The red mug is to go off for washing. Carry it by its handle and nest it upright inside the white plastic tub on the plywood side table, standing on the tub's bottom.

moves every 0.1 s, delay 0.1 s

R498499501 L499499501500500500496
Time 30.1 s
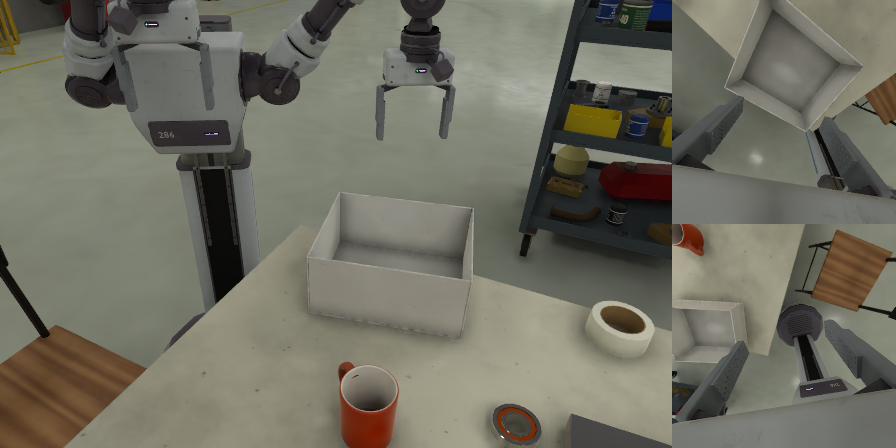C532 R438564430500600500400500495104e394508492 L534586455500600500400500495104e521514516

L499499501499500500500
R499500502 L499499500497500500494
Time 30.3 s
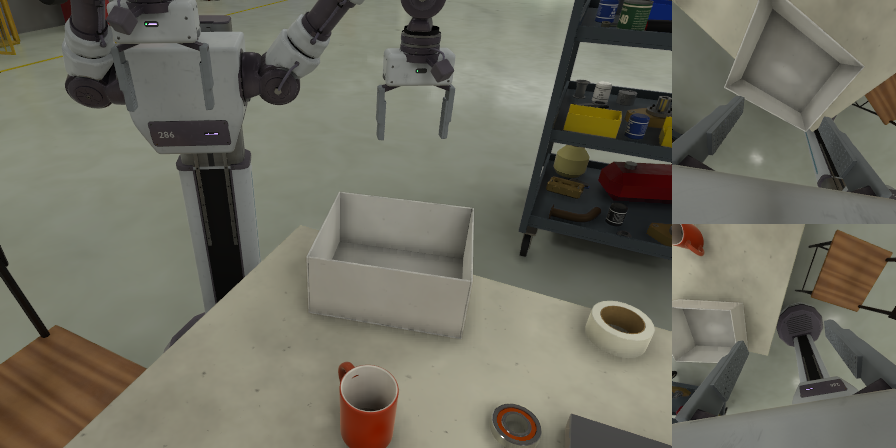C532 R437564430500600500400500495104e394508492 L534586455500600500400500495100e521514516

R499500502 L501501499493500501500e510505514
L503502497488500502496
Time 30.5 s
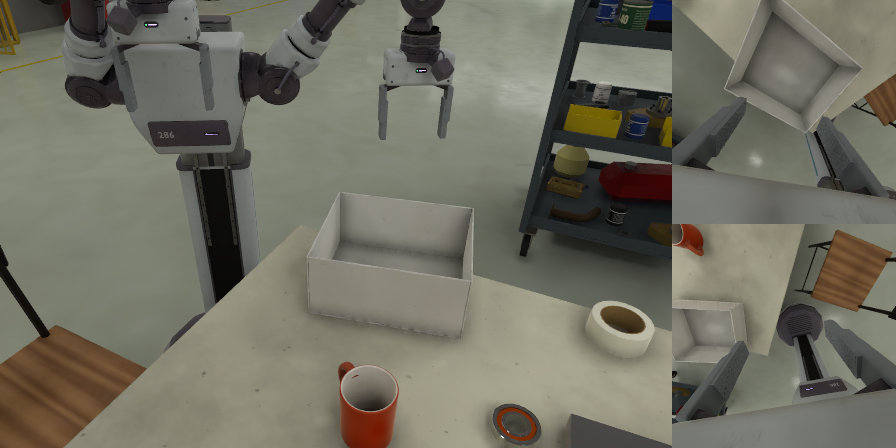C532 R437564430500600500400500495104e394508492 L534586454499600496400499495096e523514519

L504503495483500503500
L505504493480500504495e532525538
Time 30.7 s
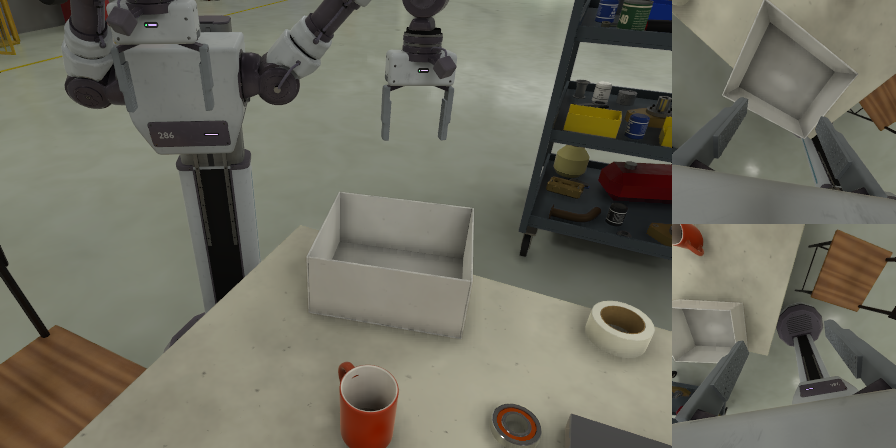C532 R437564430500600500400500495104e394508492 L535587453497599485400497495092e528518526

L505505492480500504500e531529538
L504506491480500504496e531536535
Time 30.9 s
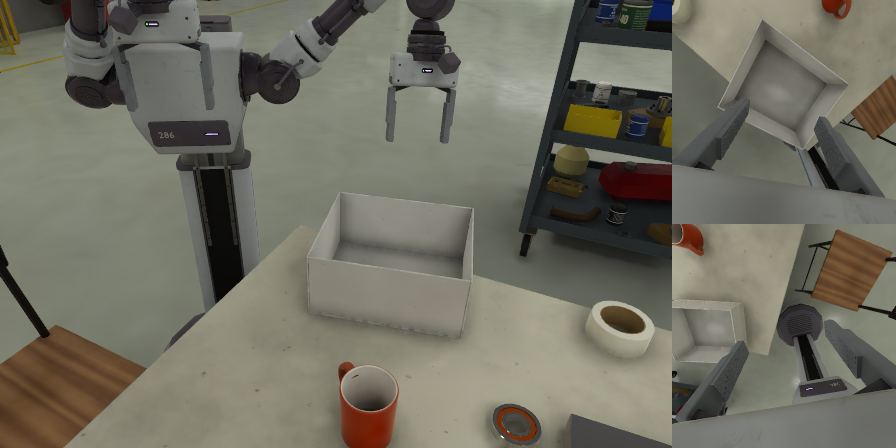C532 R438564430500600500400500495104e394508492 L537588452495597475400494496087e532521530

L502507489479500505500e533546532
L502508488479499505496e533555528
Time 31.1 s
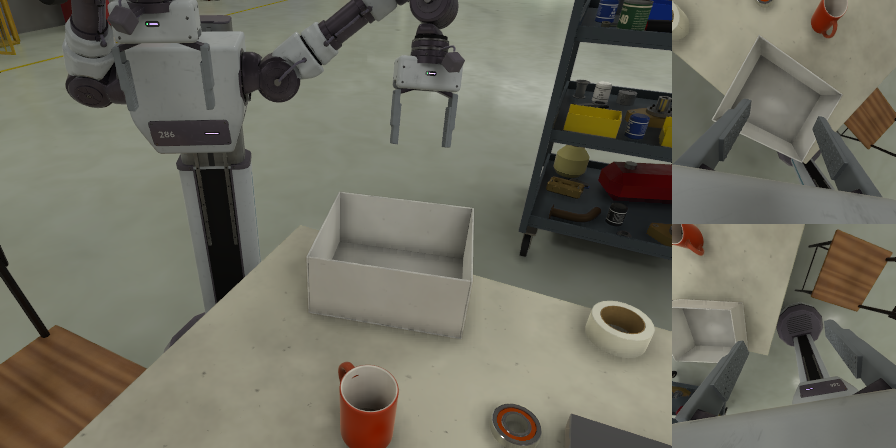C532 R437564430500600500400500495104e394508492 L538590449491590458401489497084e541532541

L502509488479499505500e531562522
L502511488480499506500e526565517
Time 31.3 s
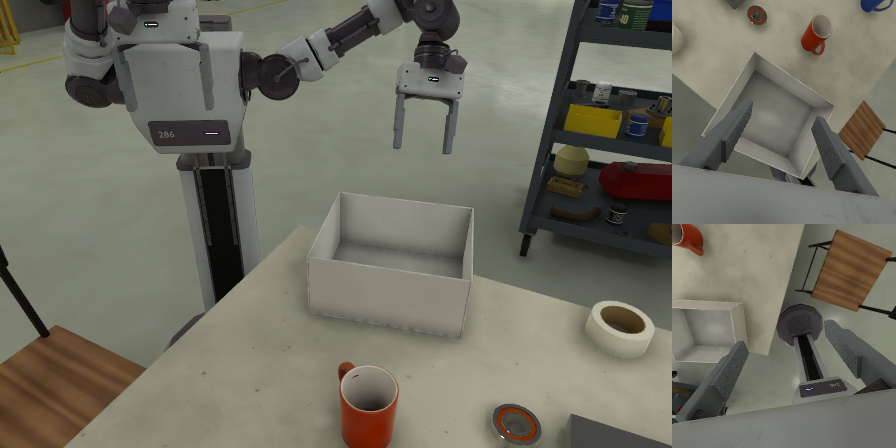C532 R437564430500600500400500495104e394508492 L538591447489585448401486498079e544538544

L499513484481498506495e518557514
L496516478481497506500e510542514
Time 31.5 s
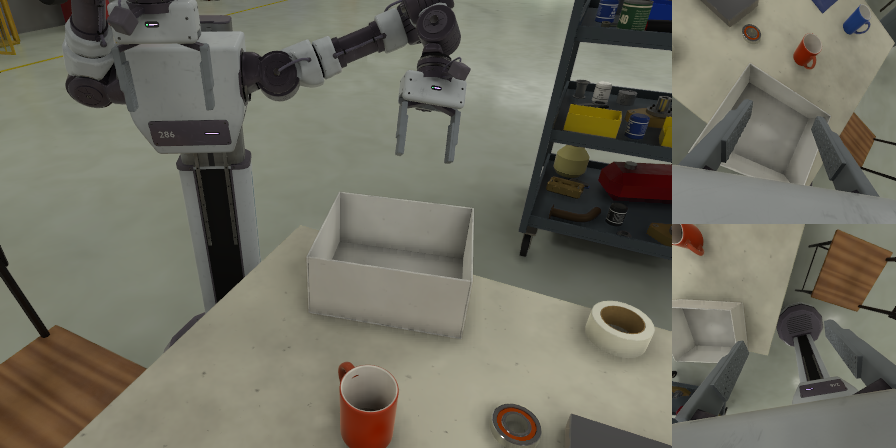C532 R438564430500600500400500495104e394508492 L539594444485576437402481499078e550551548

L491521472483496506496
L486528466486495506500
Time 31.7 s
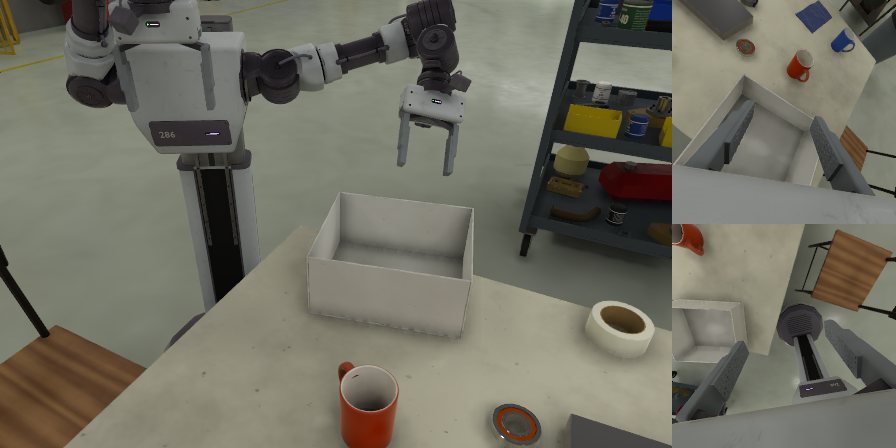C532 R438564430500600500400500495104e394508492 L538598439484567428403477500073e552560551

L482533460491494505496
L480534456496493503500
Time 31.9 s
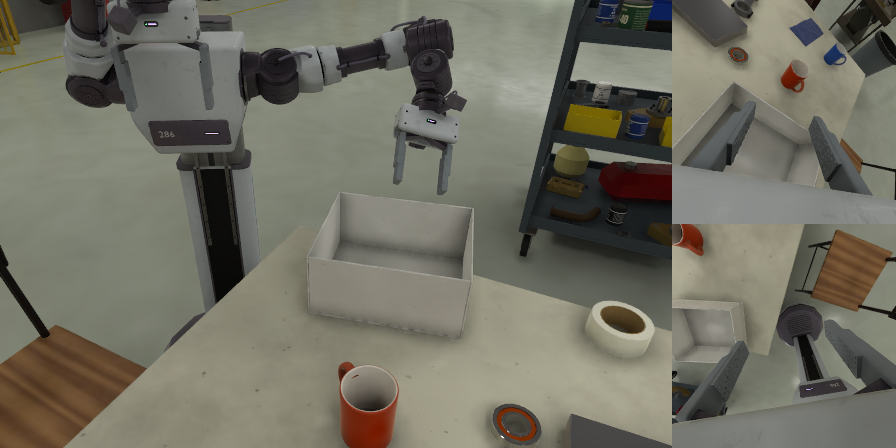C532 R437564430500600500400500495104e394508492 L535604432484560422404472499070e554566550

L478534456502492501496
L477533457507491500500
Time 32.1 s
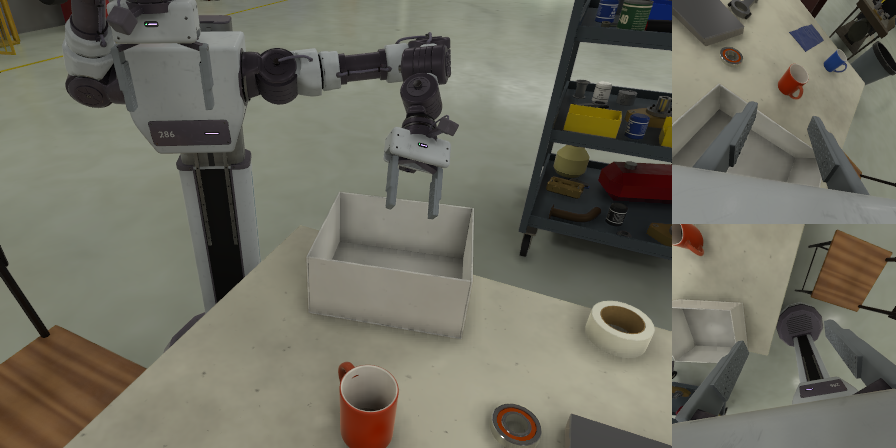C532 R437564430500600500400500495104e394508492 L531611422486558420405470495065e556573542

L475531458510491499496e486555412
L473530457513491498500e476532409
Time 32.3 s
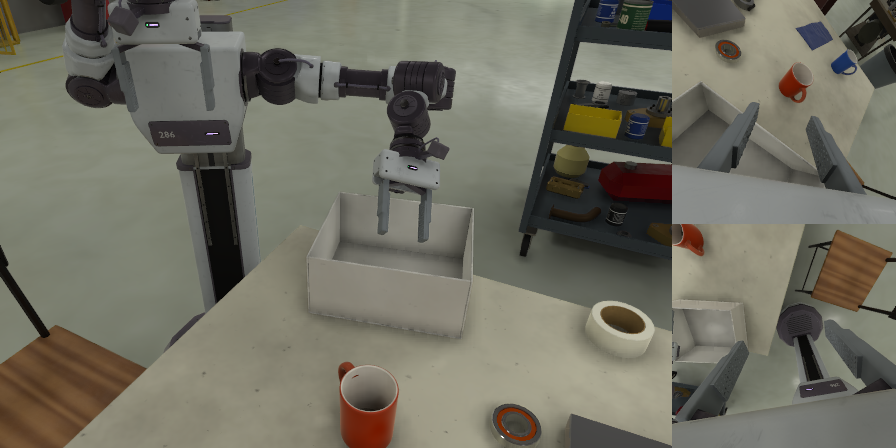C532 R438564430500600500400500494104e394508492 L526617414491562422405470488061e556585527

L471529458515491496496e468508411
L471527458517490495500e462490415
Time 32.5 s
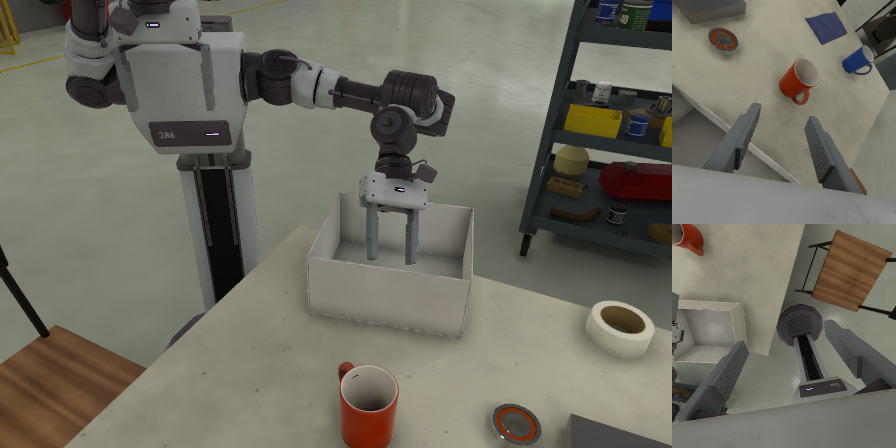C532 R438564430500600500400500494104e394508492 L519625403497571430406474478055e548593501

L472526460518490495495e455479421
L473525461519490494500e448469426
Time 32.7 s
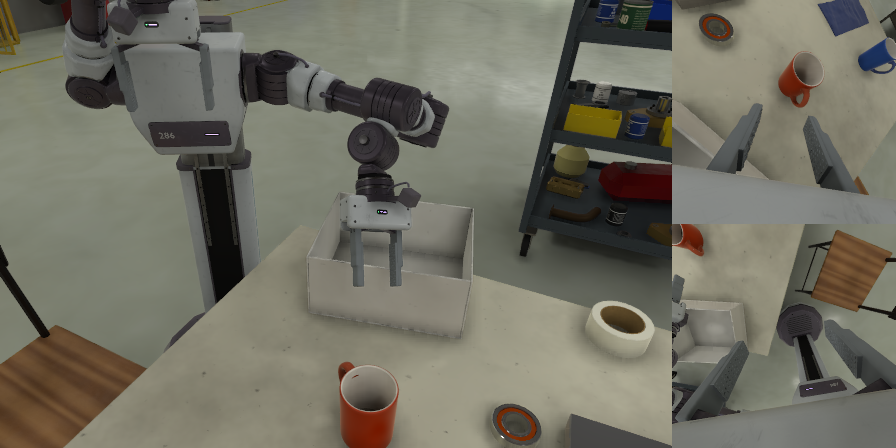C532 R437564430500600500400500495104e394508492 L513630394504579439407481469050e539589485

Re503503496 L475524464519491494500e441466433
L479520469517491494500e436471442
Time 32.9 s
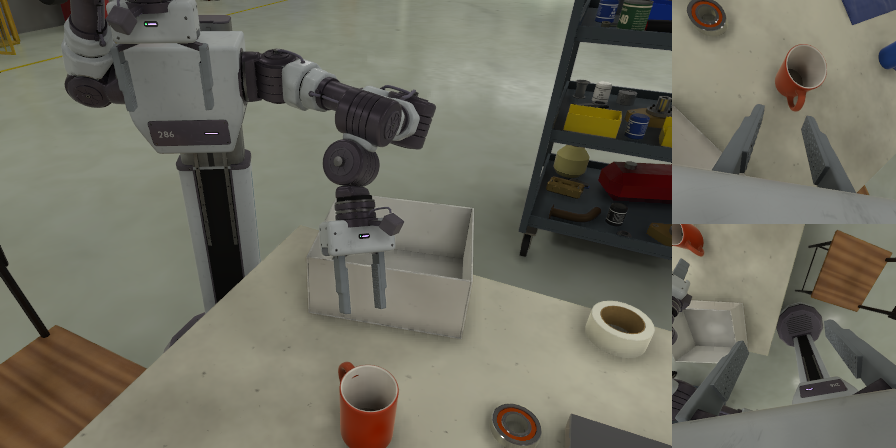C532 R437564430500600500400500495104e394507492 L509634387509585447408487463050e534586478

L483514476514493495500e440476456
L488509486509495497500e455485471
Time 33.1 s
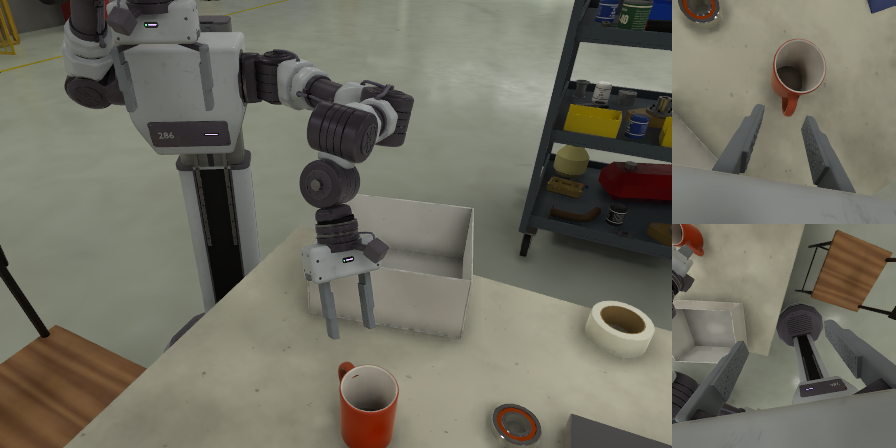C532 R437564430500600500400500495104e394508492 L505638381515589458410495457050e521579466

L495504494504497498500e474492485
hold
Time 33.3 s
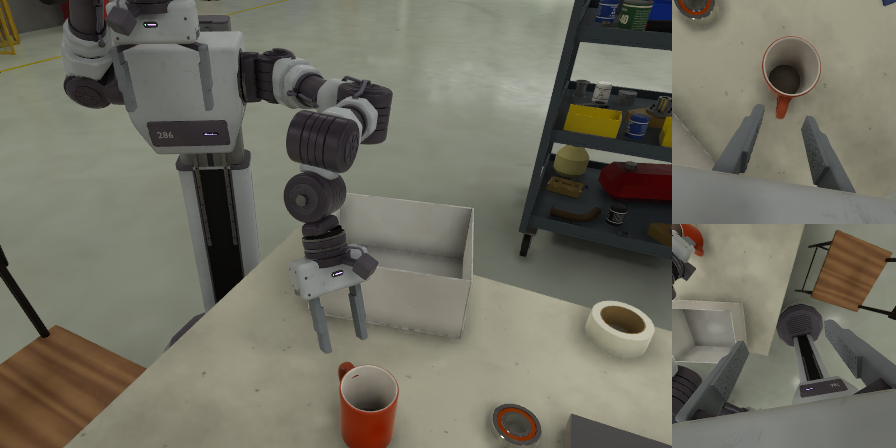C532 R437564430500600500400500495104e394508492 L503640378519591463411500454050e510575459

hold
hold
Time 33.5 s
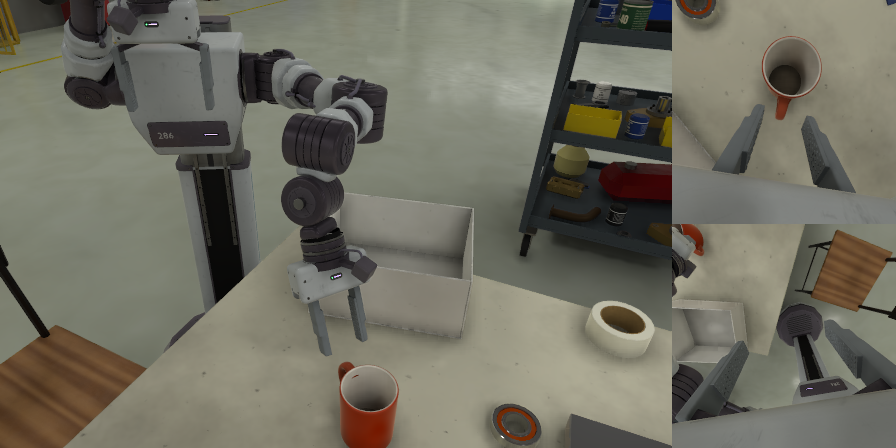C532 R438564430500600500400500495104e394508492 L503640378519591463411500454050e510574459

hold
hold
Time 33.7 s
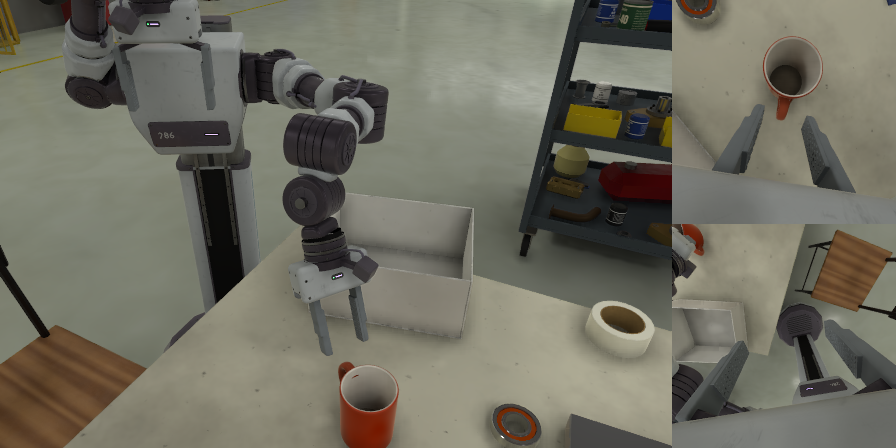C532 R438564430500600500400500494104e394508492 L503640378519591463411500454050e510575459

hold
L498498503
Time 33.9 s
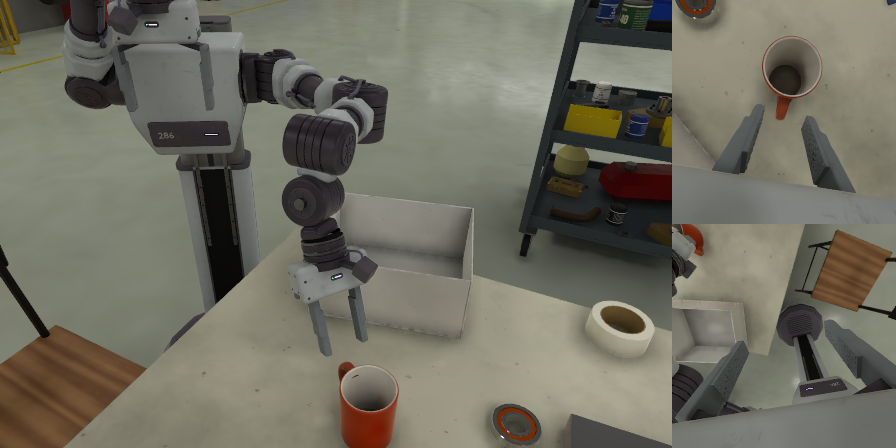C532 R437564430500600500400500495104e394508492 L503640378519591463411500454050e510575459

L497498503
hold
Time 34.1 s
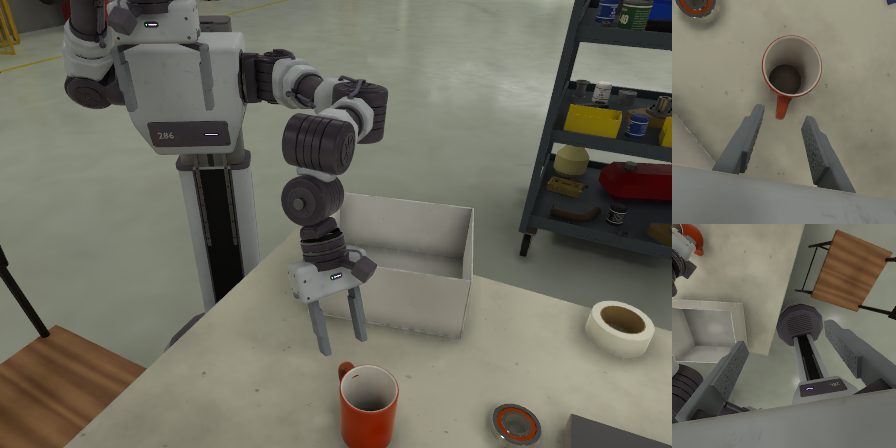C532 R437564430500600500400500495104e394508492 L503640378519591463411500454050e510575459

hold
hold
L499503501
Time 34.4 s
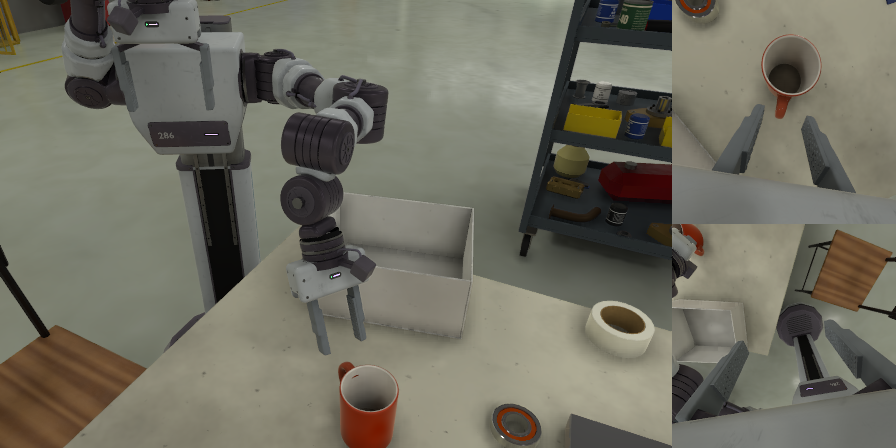C532 R438564430500600500400500495104e394508492 L502640378519591463411500454050e510575459

L500510501501499500500
L502521499e494505496
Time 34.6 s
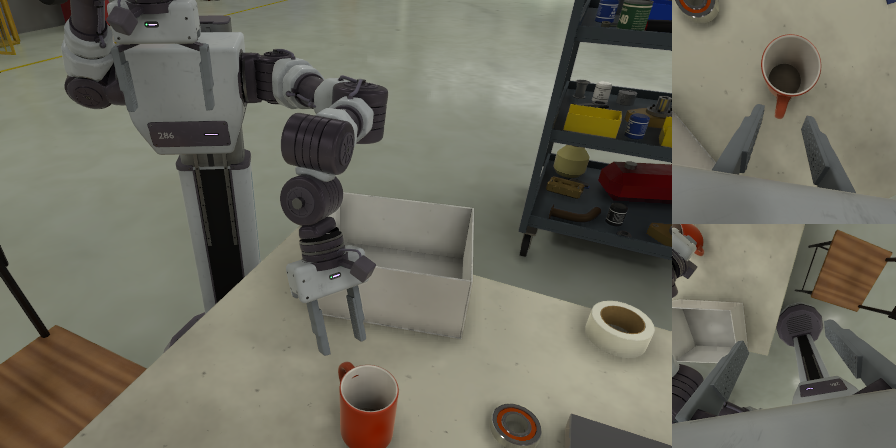C532 R437564430500600500400500495104e394508492 L502640378519591463411500454050e510575459

L502530497500498500500e493506495
L503533496e494511496
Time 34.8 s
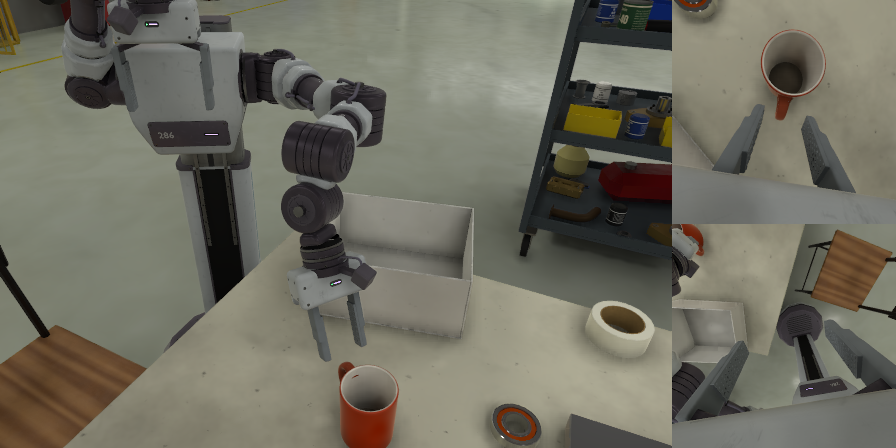C532 R438564430500600500400500495104e394508492 L503646377519592465412501453050e508576458

L501532498500500500490
L501526498
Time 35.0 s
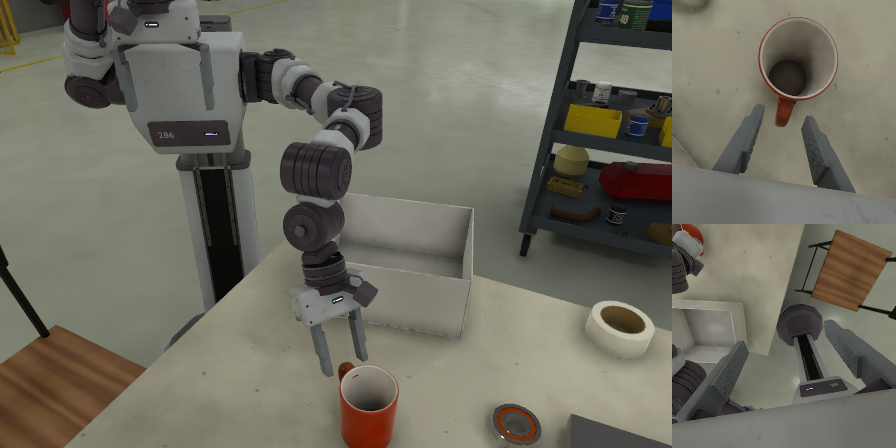C532 R437564430500600500400500495104e394508492 L504651376520592465412500452050e508578458

L500520499
L500511500
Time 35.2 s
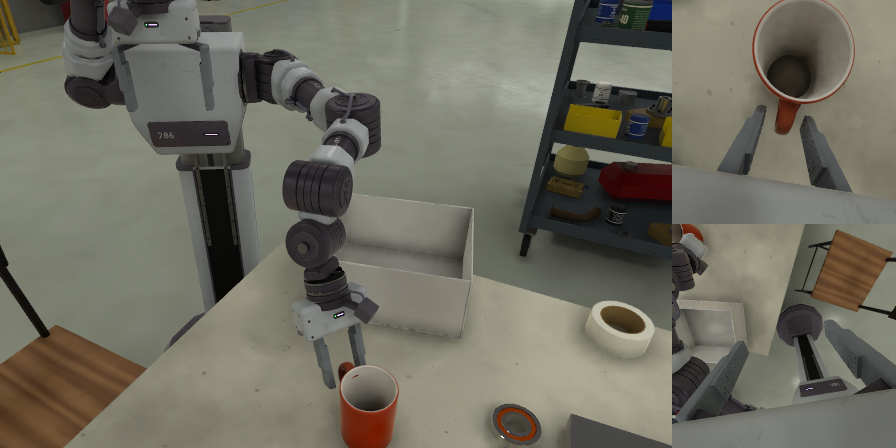C532 R438564430500600500400500495104e394508492 L504658376519592465412501453040e507582457

L499505501500500500460
hold
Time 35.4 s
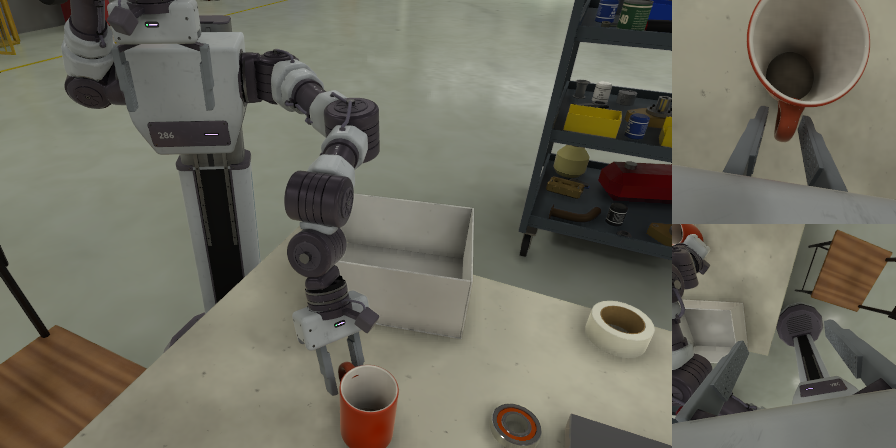C532 R438564430500600500400500495104e394508492 L504660375519592465412501453040e507583457

L499500501
hold
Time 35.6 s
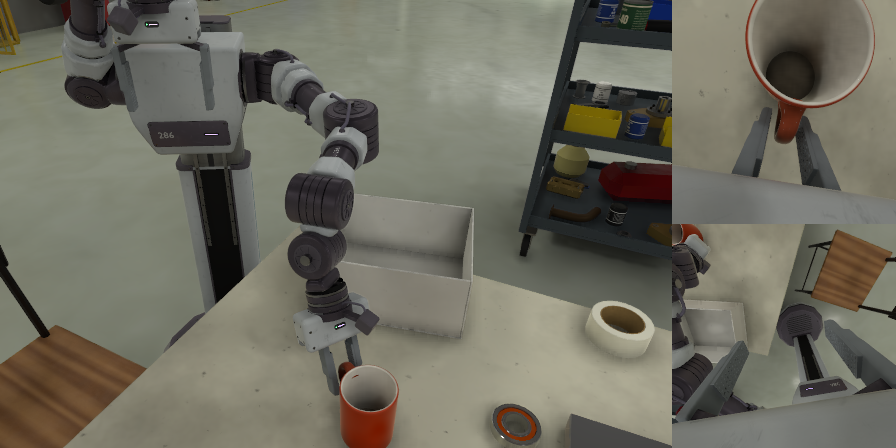C532 R437564430500600500400500495104e394508492 L504661375519592465412500453023e507583457

L499499502
hold
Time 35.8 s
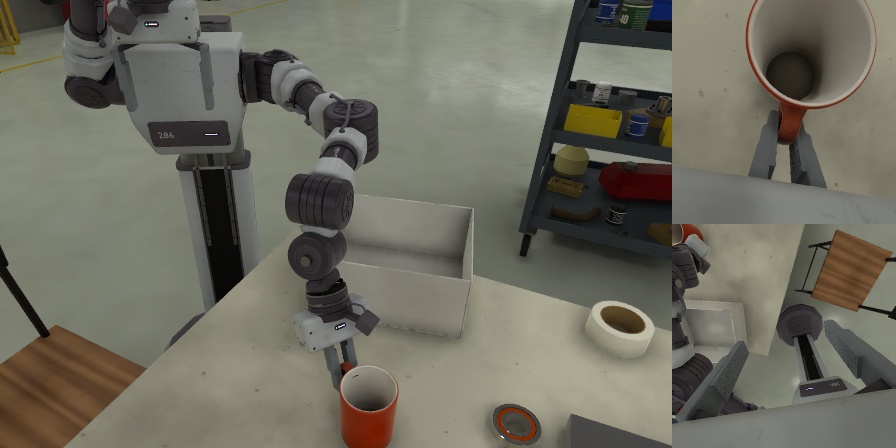C532 R437564430500600500400500495104e394508492 L504661375519592465412500453015e507583457

hold
hold
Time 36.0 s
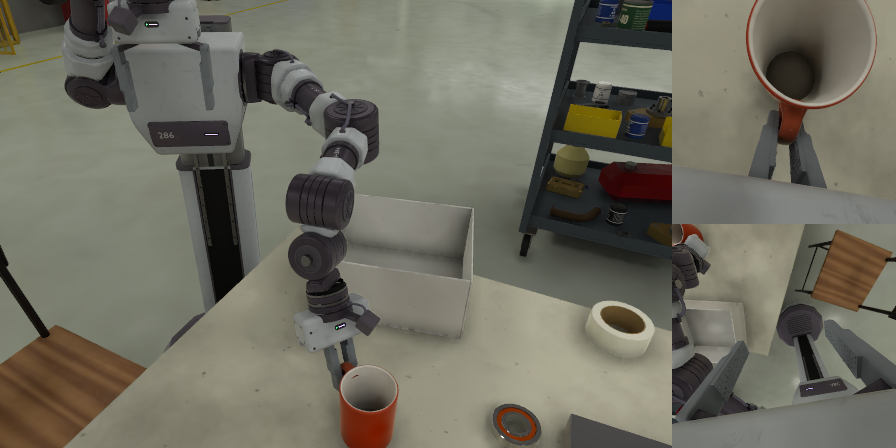C532 R438564430500600500400500495104e394508492 L504661375519592465412500453015e507583457

hold
hold
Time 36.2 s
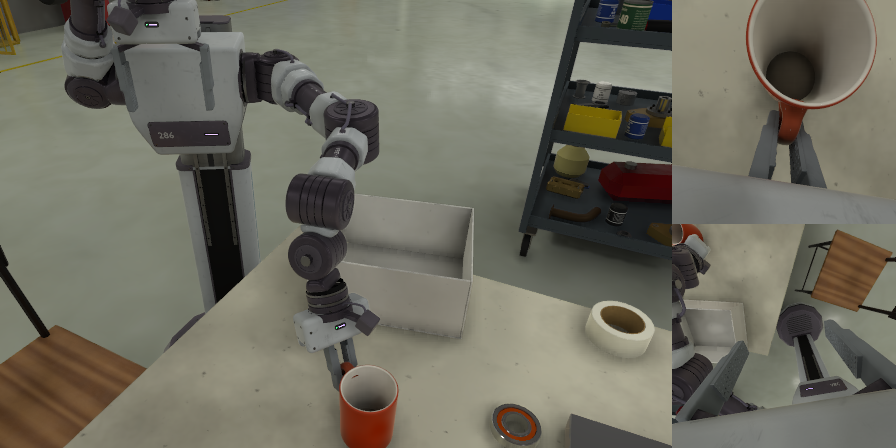C532 R438564430500600500400500495104e394508492 L504661375519592465412500453014e507583457

hold
L499498503
hold
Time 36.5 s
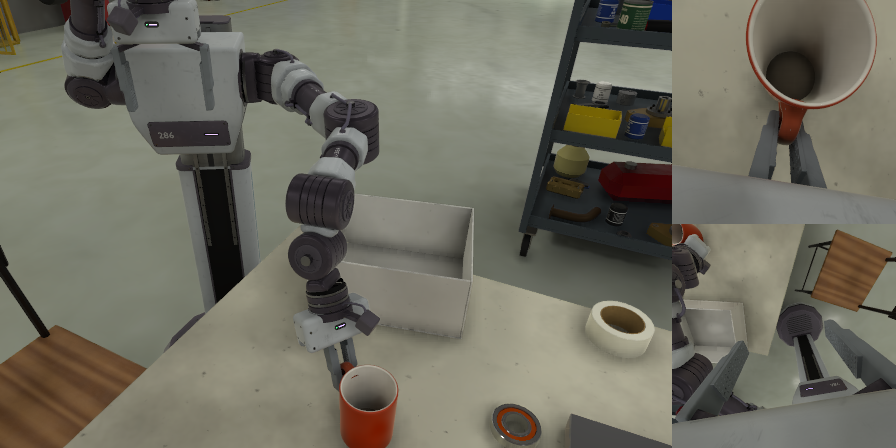C532 R438564430500600500400500495104e394508492 L504661375519592465412500453014e507583457

hold
hold
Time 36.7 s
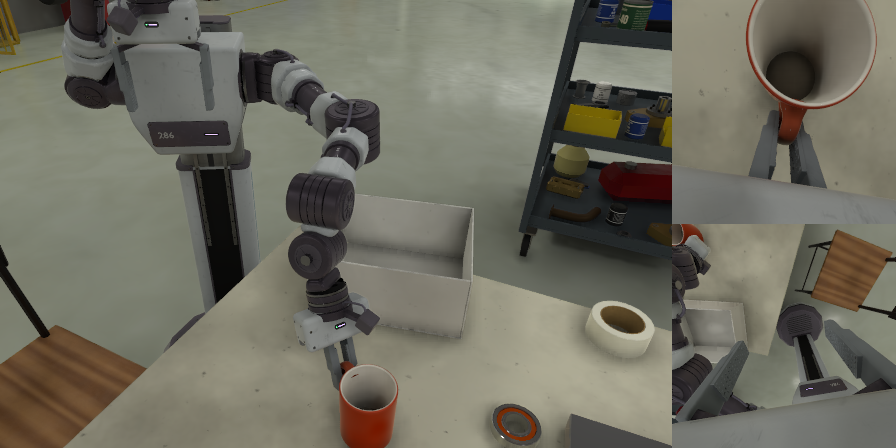C532 R438564430500600500400500495104e394508492 L504661376519592465412500453014e507583457

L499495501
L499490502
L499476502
